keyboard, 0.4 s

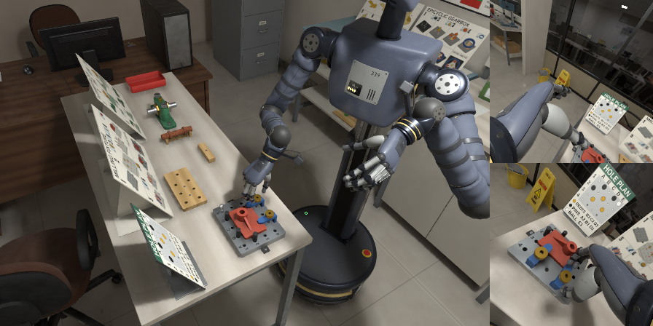R 71 903 820, 1 100 0, -74 1 -67, 45, tips 15 17 124, 24 77 126, 6 77 125, -10 41 65, -21 39 60. L 261 558 612, -82 56 13, 16 1 99, 96, tips 15 12 123, 21 -106 124, 4 -106 125, -13 -107 122, -28 -104 102. Camera 995, 2 68 73, 100 -3 0

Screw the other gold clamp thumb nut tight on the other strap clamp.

R> a2 r27 w6 k2 l2 x1 ring 0 -1 1
